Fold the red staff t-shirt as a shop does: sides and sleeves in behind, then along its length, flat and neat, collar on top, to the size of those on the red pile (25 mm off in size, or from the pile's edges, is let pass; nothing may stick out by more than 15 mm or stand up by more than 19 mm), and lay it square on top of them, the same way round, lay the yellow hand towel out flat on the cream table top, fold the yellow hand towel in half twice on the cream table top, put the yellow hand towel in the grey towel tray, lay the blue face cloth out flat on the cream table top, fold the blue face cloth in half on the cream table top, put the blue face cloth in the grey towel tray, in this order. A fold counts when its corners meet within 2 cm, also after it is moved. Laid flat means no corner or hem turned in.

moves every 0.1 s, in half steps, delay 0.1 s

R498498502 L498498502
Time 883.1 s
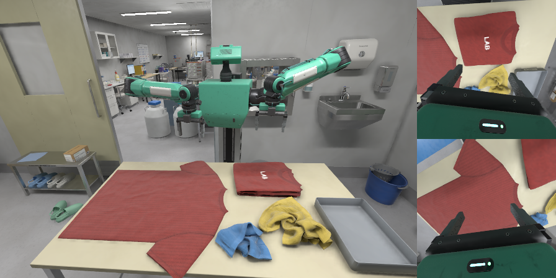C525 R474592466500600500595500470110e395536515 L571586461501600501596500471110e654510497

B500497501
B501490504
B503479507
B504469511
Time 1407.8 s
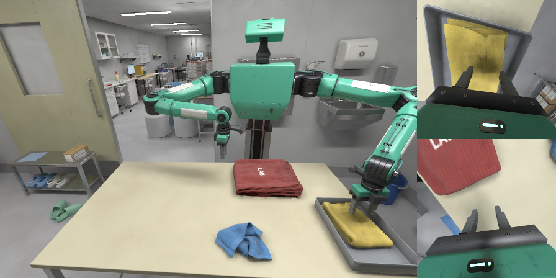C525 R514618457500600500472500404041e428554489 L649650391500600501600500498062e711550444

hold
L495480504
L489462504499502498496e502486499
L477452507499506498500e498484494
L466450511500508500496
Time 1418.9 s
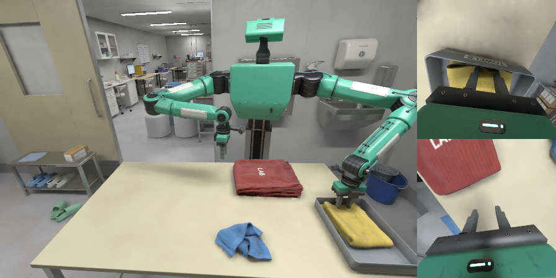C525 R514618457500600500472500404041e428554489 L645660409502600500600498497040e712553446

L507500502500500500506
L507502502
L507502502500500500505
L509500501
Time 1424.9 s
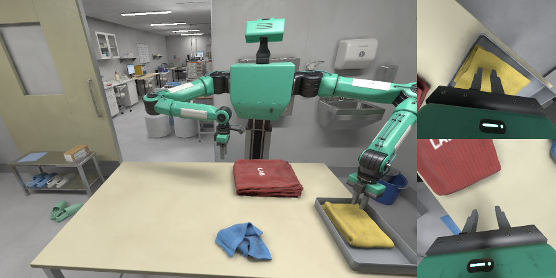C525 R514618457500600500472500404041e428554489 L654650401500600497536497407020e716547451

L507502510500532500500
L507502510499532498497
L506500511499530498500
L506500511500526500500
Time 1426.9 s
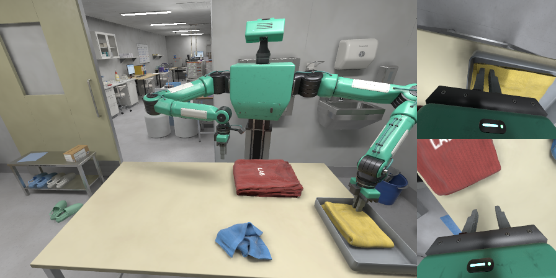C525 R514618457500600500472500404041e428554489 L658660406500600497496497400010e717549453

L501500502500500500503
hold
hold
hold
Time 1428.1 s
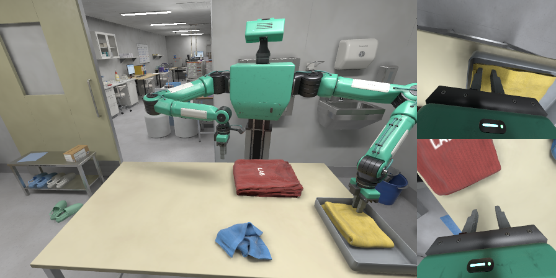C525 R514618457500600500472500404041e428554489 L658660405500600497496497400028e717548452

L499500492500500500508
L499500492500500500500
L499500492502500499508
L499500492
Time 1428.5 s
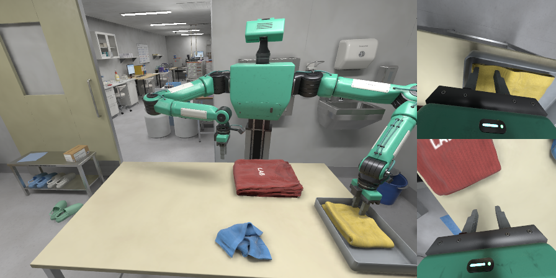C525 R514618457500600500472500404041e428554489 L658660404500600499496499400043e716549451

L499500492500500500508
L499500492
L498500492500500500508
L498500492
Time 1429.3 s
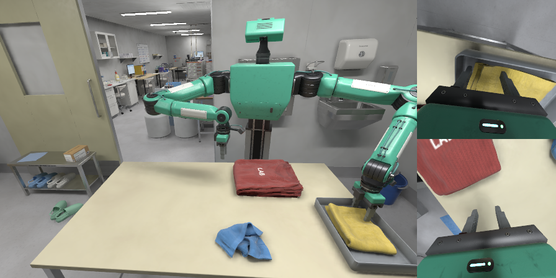C525 R514618457500600500472500404041e428554489 L658661400500600499496499400066e715549449

hold
hold
L500486500
L500474500502500499500
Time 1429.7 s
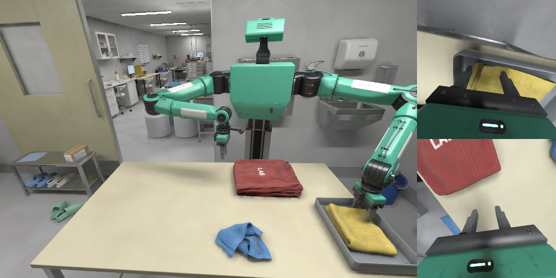C525 R514618457500600500472500404041e428554489 L658660399500600499496499400066e714549448

L497468503
L495464510
L492468515
L493476517
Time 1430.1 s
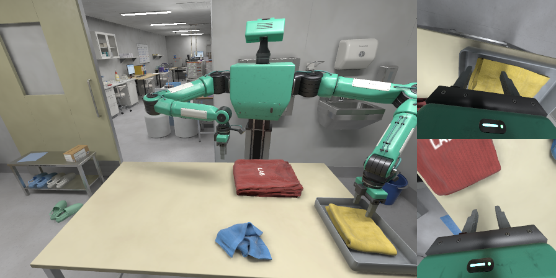C525 R514618457500600500472500404041e428554489 L657653401500600500496500400066e717547451

L495486512
L497494505
hold
hold
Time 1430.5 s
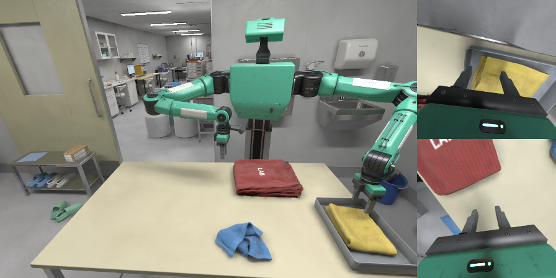C525 R514618457500600500472500404041e428554489 L657651402500600500496500400066e717546452

L482494502500494500500
L463488503500488500500
L451486503500486500500
L446486502500484500500
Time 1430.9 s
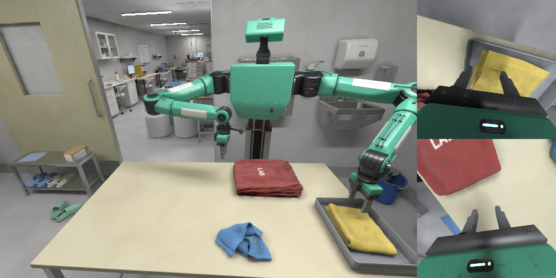C525 R514618457500600500472500404041e428554489 L652650402500600500502500400066e716547451

L446484502500484500500
L446484501500484500500e474506464
L450486501500484500500e474502464
L459488503500488500500
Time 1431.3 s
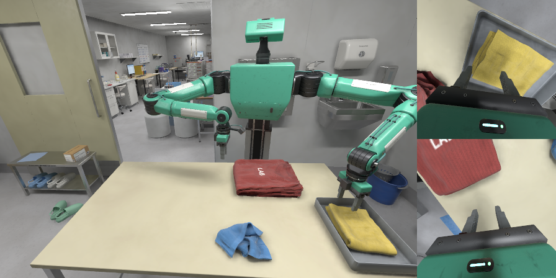C525 R514618457500600500472500404041e428554489 L639647402500600500516500401066e710549442

L476492503500492500500
hold
hold
L501498502
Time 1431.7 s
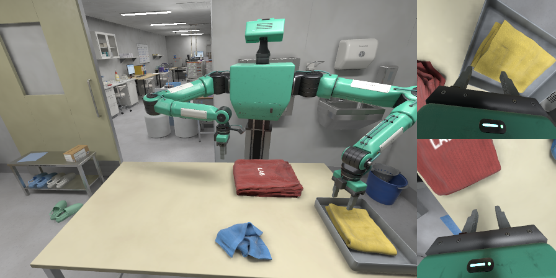C525 R514618457500600500472500404041e428554489 L636646402500600500519500402066e709549441

hold
hold
L506498494500506500500
L514500485500512500500
L519504479498516501500
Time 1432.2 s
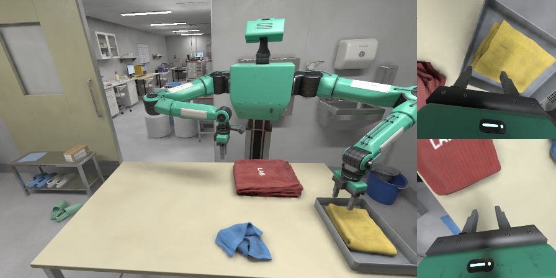C525 R514618457500600500472500404041e428554489 L637646401500600500517500402066e709549441

L522508476498518501500
L524512476500522500500
L522516476500524500500
L519522479500526500500
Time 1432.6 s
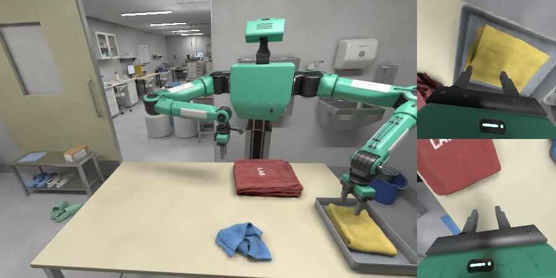C525 R514618457500600500472500404041e428554489 L642649395500600500501500400066e709549441

L515528482497524499500
L509532489497516499500
L504534494500508500500
L501528497
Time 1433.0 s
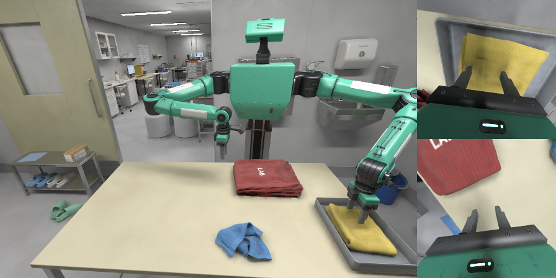C525 R514618457500600500472500404041e428554489 L645655391500600500487500401066e708551440

L500522500
L500510500
hold
L501500502
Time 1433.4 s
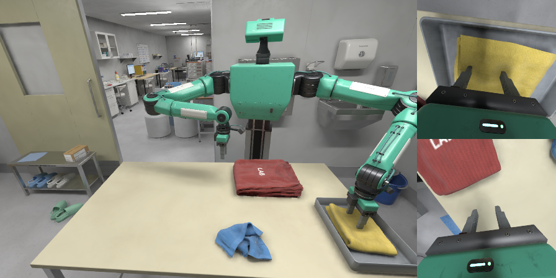C525 R514618457500600500472500404041e428554489 L645660391500600500486500401066e706553438

hold
hold
hold
L503500501500502500500
L504500501
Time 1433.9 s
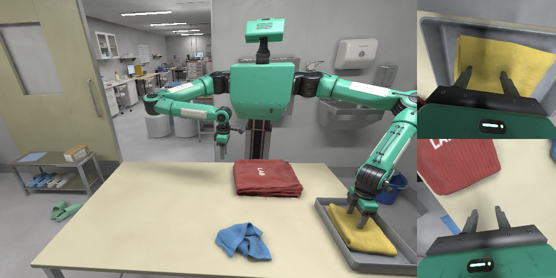C525 R514618457500600500472500404041e428554489 L645660391500600500485500401066e706553438

L509500501497502499500
L511500503497502499500
L511500503500502500500
L509500503500502500500
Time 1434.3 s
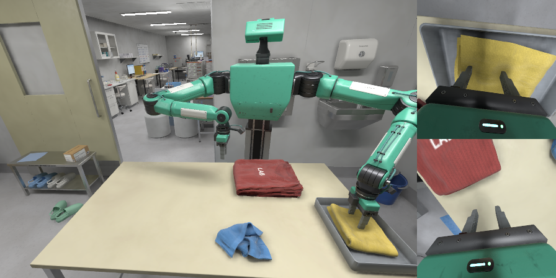C525 R514618457500600500472500404041e428554489 L647660390500600499483499401066e707553439

L511500503500504500500
L511500503
L509500503499502498500
L507500502
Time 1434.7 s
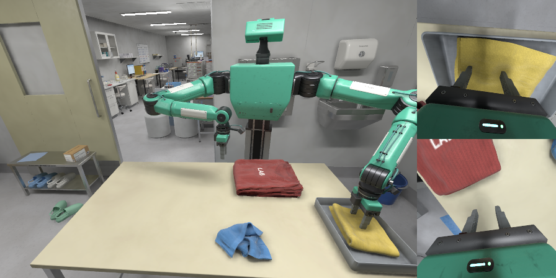C525 R514618457500600500472500404041e428554489 L649660390500600499481499402066e708552440

hold
hold
hold
L503488503500498500495
L504476505502498499490
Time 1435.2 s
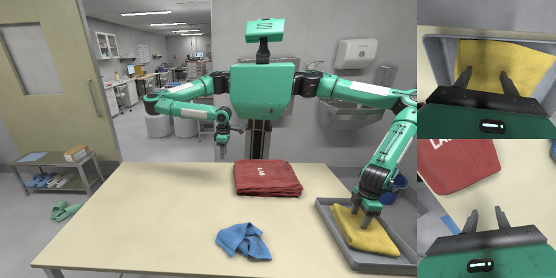C525 R514618457500600500472500404041e428554489 L649660390500600499481499402066e708552440

L503468510502494499490
L502466514500490500473
L503472524500488500500
L504480532500490500489
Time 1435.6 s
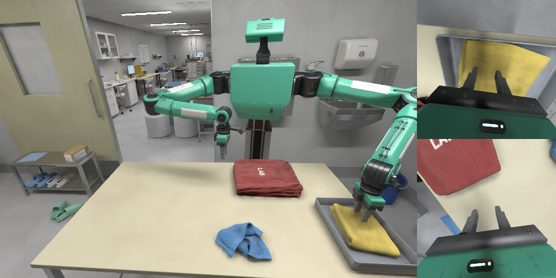C525 R514618457500600500472500404041e428554489 L650653392500600500486500401029e712550444

L504486532500492500500
L503490528500492500500
L500494519
hold
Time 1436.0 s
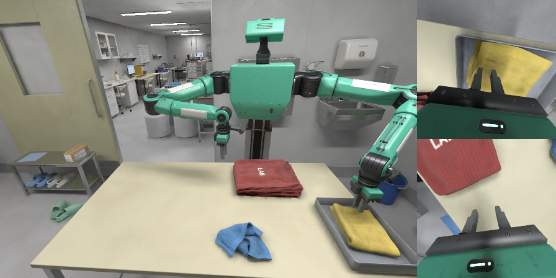C525 R514618457500600500472500404041e428554489 L651651398500600500492500400020e714548448

hold
hold
hold
L505496503
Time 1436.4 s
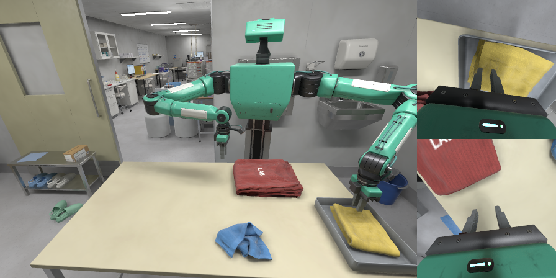C525 R514618457500600500472500404041e428554489 L651651399500600500493500400020e714548448

L511498501e503492501
L516498499e503492503
L521498500500500500497e504494505
L523498501
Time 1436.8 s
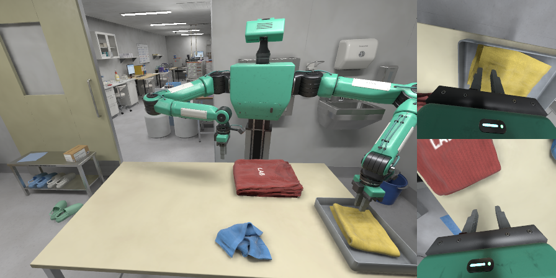C525 R514618457500600500472500404041e428554489 L654651398500600500493500400020e715547449

L525496498
L525498498
L525498498
L523500499498500501496
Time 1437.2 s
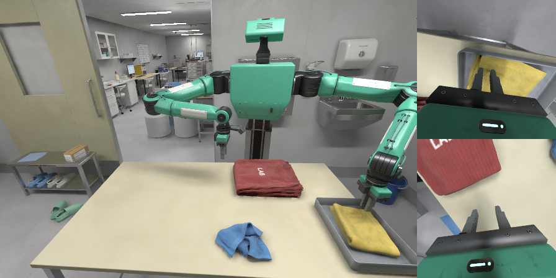C525 R514618457500600500472500404041e428554489 L660651398500600500493500400017e717546451

L519502500
L513510502
L507518502499500498500
L501522502
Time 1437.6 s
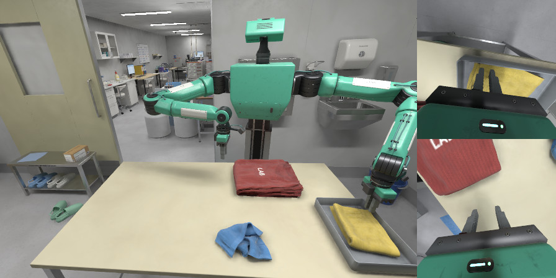C525 R514618457500600500472500404041e428554489 L664654397500600500493500400013e717546453

L498524501
L498522501
L499520503
L499516503
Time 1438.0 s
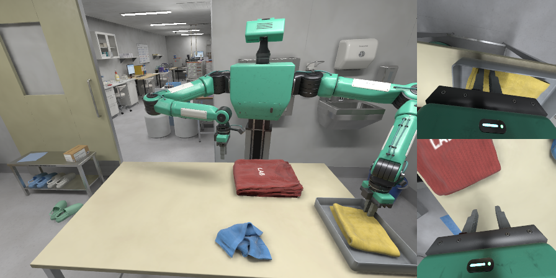C525 R514618457500600500472500404041e428554489 L664659397500600500493500400013e716548451

L499510503
L499504503
hold
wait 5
L499494503
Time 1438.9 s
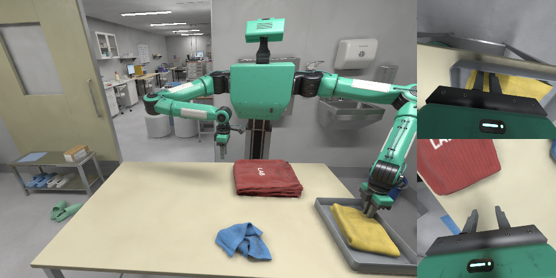C525 R514618457500600500472500404041e428554489 L664660397500600500493500400013e715549450

L499484503
L499476503
L497470503
L494466502
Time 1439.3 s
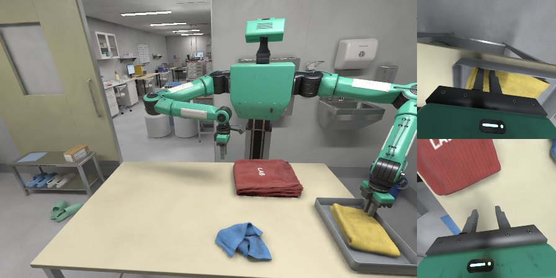C525 R514618457500600500472500404041e428554489 L663657397500600500493500400013e716548451

L492468502502500499504
L482474504
L474482504
L470488505
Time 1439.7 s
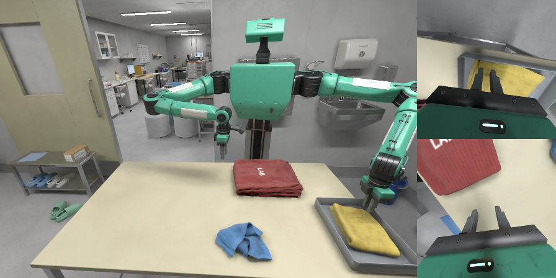C525 R514618457500600500472500404041e428554489 L661651397500600500493500400017e717546452

L469492508500500500503
L469494508
L469494508
L473496507
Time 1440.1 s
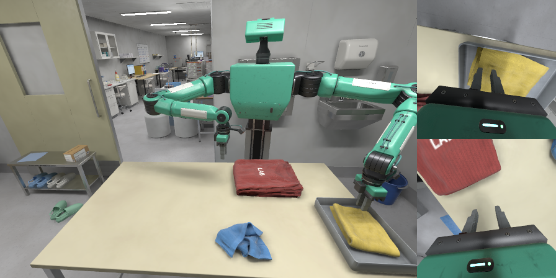C525 R514618457500600500472500404041e428554489 L654650398500600500493500400020e716547450

L480498504
L490498503
hold
hold
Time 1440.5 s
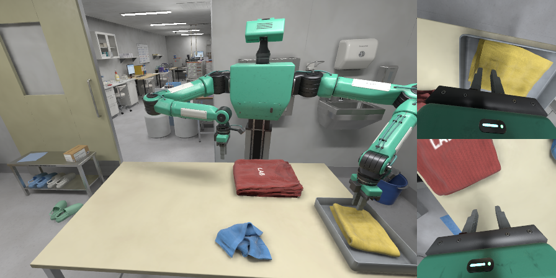C525 R514618457500600500472500404041e428554489 L651650399500600501493501400020e714548448

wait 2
R496500493500498500500 L494488500500498500500
R492504482500494500500 L489478497500496500505
R487508466500490500500 L479464494498492501500e494486489
R482510451500486500500 L466452492500488500507e493486485
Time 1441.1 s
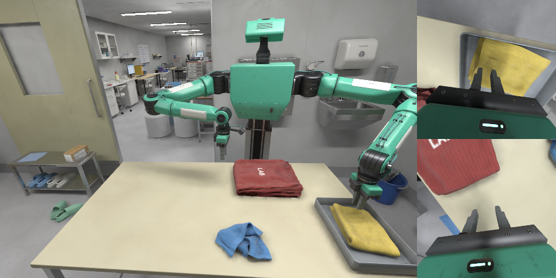C525 R513618454500600500475500403041e428554488 L649647398500600500495500400025e714546447

R477512436498482501500 L452450488500484500500
R475516428498480501500 L441460485500482500500
R475516428500480500500 L431476482500480500500
R475516428500480500503 L424490480500478500504
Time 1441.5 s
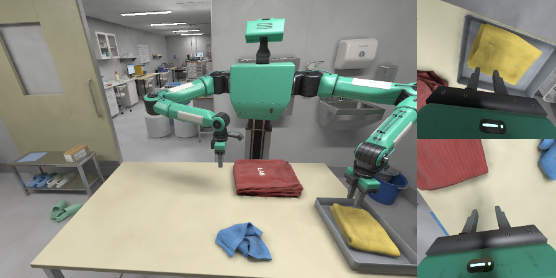C525 R509621441500600500487500401041e429554486 L640638395500600500506500400030e711546443

R476514432498482501500 L422498481500478500500
R478512438498482501500 L418500480499478503500
R480510445500484500500 L419500482500480500500e440510444
R482510451499486498500 L421500483500482500504e436508445
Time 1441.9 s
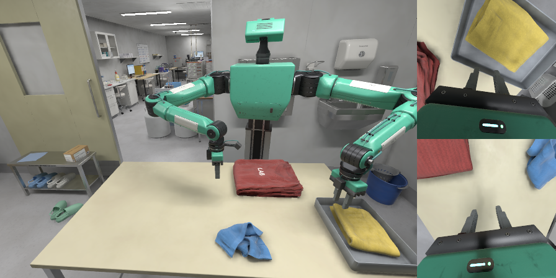C525 R504624425500600500502500400044e432554482 L623638390500600500523500403034e700549431

R483510453497486499500 L421498481498484501500
R483510455498488501500 L421500481500484500500
R485508454498488501500 L419500482500484500500
R486508456500488500500 L421502483498486501500
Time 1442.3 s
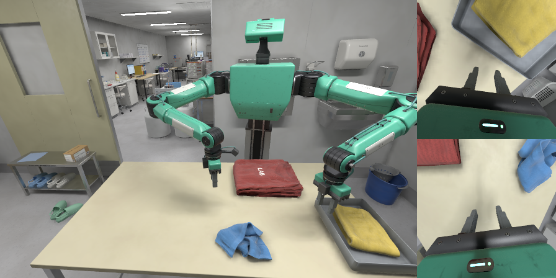C525 R500627414500600500512500401044e435555479 L606638386500600500535500406038e687552420

R485508461500488500500e517496480 L421502483498486501500
R488506462498488501500 L421502483501486502504
R486506463498490501500 L419502482501488502500
R488506464500490500500 L421504483500488500500e419512471
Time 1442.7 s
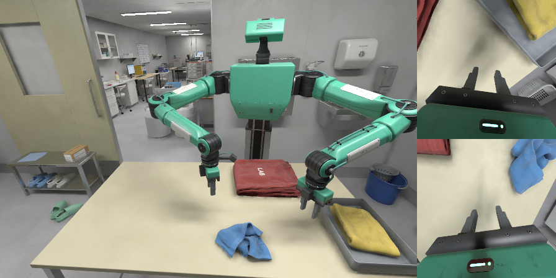C525 R496629403500600500522500402044e439555474 L586639381500600500547500411042e667556411

R489506466500490500500 L421504483498488501500e418508474
R489506466498490501500 L421504483498488501500
R490506468498490501500 L423506483500488500500
R488506470500492500500 L423506483500488500503
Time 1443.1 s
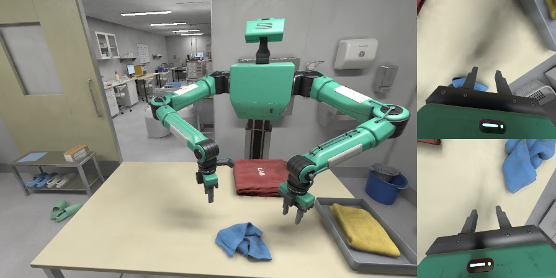C525 R494631396500600500529500404044e442555471 L571640377500600500554500416042e655557407

R491506471500492500500 L428504485498490501500
R492504475498492501500 L437504487498492501500
R495500485 L455502491498494501500
R498498492500498500500 L473500496
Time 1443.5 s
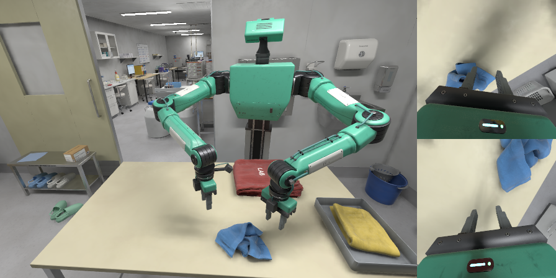C525 R492632389500600500535500406044e446556468 L555642373500600500560500420045e638561405

R499498498
hold
hold
R501498502 L501498502
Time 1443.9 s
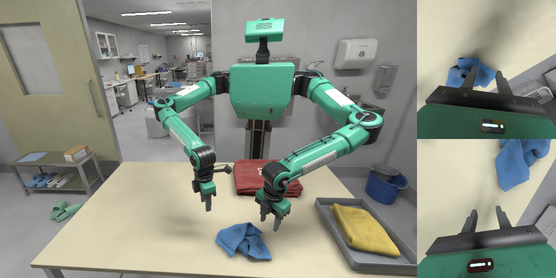C525 R491633388501600500536500407044e446556467 L551642372500600500561500421045e635561405

hold
hold
L503500501
hold
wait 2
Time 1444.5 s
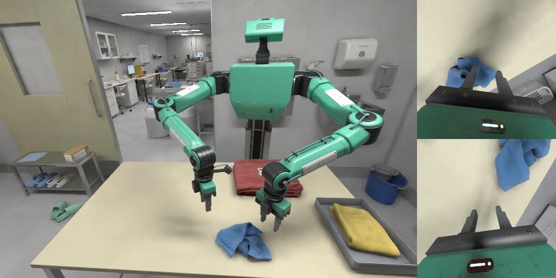C525 R491633388500600500536500407044e446556467 L551643372500600499561500421045e635561405

B500497503
B501488510
L501498502500498500500 B503475521
Le491498499 B504462531
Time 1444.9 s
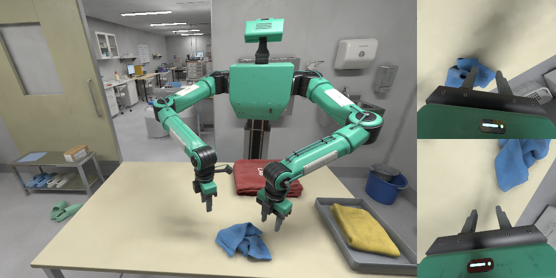C525 R492632387500600500538500407044e445556466 L552643372499600500563500422045e634561406

B505452539
B507445545
B508441549
B508439551
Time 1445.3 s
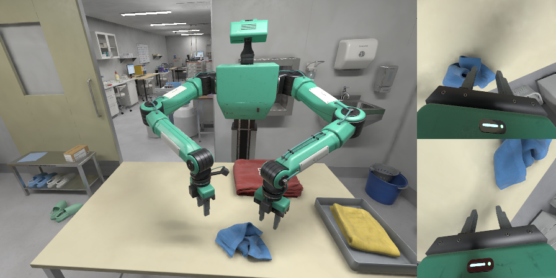C525 R488632381501600500549500413044e435556455 L550642374500600500573500431045e629561417

B507440551
B507446546
B506452539
B504463531
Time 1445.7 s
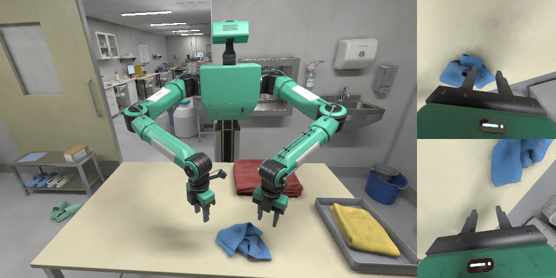C525 R487633373501600500562500422044e421556435 L549643376500600500583500444045e619561433

B502474522
B501488510
hold
hold
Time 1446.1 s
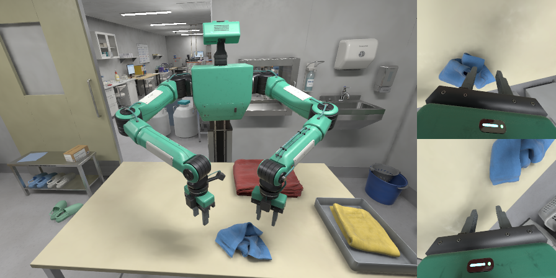C525 R487633371501600500565500424044e419556430 L549643377500600500585500447045e617561436

hold
hold
hold
hold
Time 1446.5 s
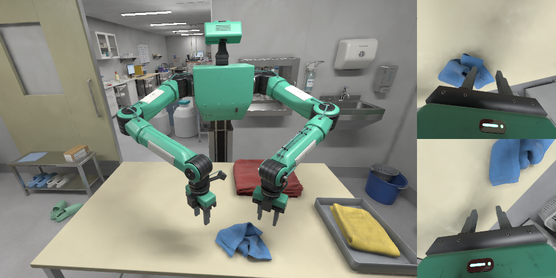C525 R487633371500600500565500424044e419556430 L550643377500600500585500447045e617561436

hold
hold
L504498504500498504500
L506500504502494508500
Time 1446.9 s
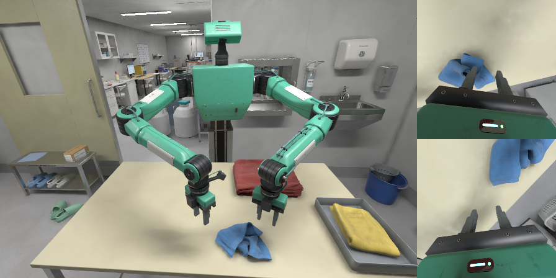C525 R488633371500600500565500424044e419556430 L550643377499600500585501448045e617561436

L510502506503488514500
L514504509505484518497
L514506509505482522500
L512506508505482522500
